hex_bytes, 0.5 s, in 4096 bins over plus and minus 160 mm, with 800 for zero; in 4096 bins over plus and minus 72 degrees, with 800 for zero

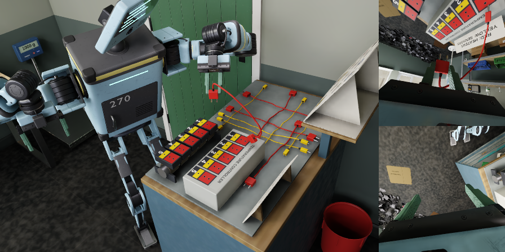R -536 626 823, 0 100 0, 85 0 52, 110. L 20 588 966, -10 71 -70, 99 0 -15, 31. Base. Camera 936, -7 60 80, 99 11 0

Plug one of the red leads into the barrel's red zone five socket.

80080080080080080000097D3C2C6594E800953D5F800800800
